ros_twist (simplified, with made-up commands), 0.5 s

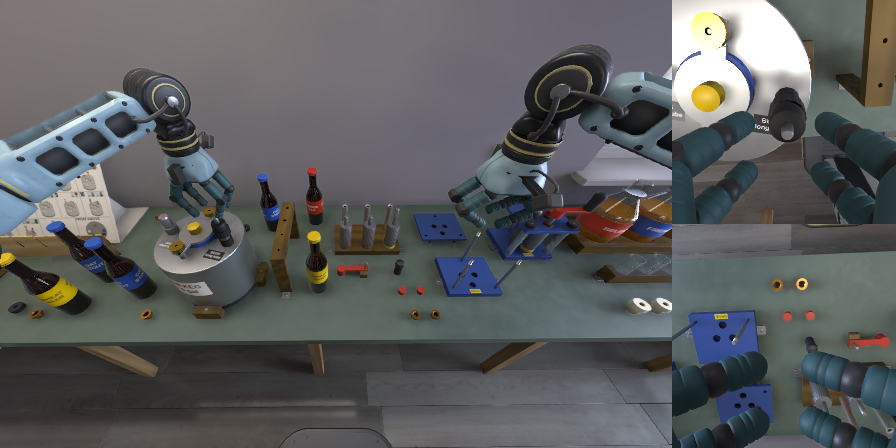R 436 -260 1071, 0 0 -100, 2 100 0, 16, tips 18 -16 109, 19 17 109, -19 16 109, -19 -16 109. L 526 272 1030, -1 1 -100, -9 -100 -1, 36, tips 19 26 131, 19 -26 131, -19 -25 131, -19 26 131. Base. Head 0 45. Camera 135 0 1370, 70 0 -71, 0 -100 0

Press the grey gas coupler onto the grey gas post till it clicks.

right_twist: {linear: {x: 0.000, y: 0.000, z: 0.000}, angular: {x: 0.00, y: 0.00, z: 0.00}}
right_gripper: {position: 0.017}
right_thumb: {thumb_x: 0.000, thumb_y: 0.000, thumb_z: 0.000}
right_index: {index_x: 0.000, index_y: 0.000, index_z: 0.000}
right_middle: {middle_x: 0.000, middle_y: 0.000, middle_z: 0.000}
right_ring: {ring_x: 0.000, ring_y: 0.000, ring_z: 0.000}
left_twist: {linear: {x: 0.000, y: 0.001, z: 0.010}, angular: {x: -0.01, y: -0.01, z: 0.00}}
left_gripper: {position: 0.036}
left_thumb: {thumb_x: 0.000, thumb_y: 0.000, thumb_z: 0.000}
left_index: {index_x: 0.000, index_y: 0.000, index_z: 0.000}
left_middle: {middle_x: 0.000, middle_y: 0.000, middle_z: 0.000}
left_ring: {ring_x: 0.000, ring_y: 0.000, ring_z: 0.000}
cmd_vel: {linear: {x: 0.000, y: 0.000}, angular: {z: 0.000}}
head: {pan: 0.00, tilt: 0.00}
